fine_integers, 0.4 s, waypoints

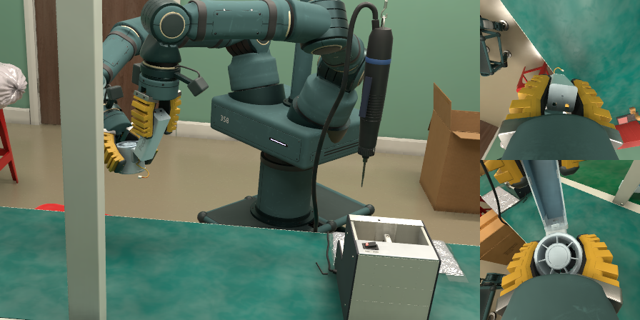R 700 202 144, -3 85 -52, 100 5 1, 51. L 695 259 225, 5 -7 -100, 99 10 4, 27. Camera 1327 1143 615, -64 -67 -38, -74 67 7
70049,20156,14357,-15548,-16428,-8824,5087,69470,25899,22544,20546,22702,-298,2679

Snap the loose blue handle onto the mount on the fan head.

69882,20713,14779,-15811,-16682,-8695,4074,69513,24453,22601,20498,22665,-447,495
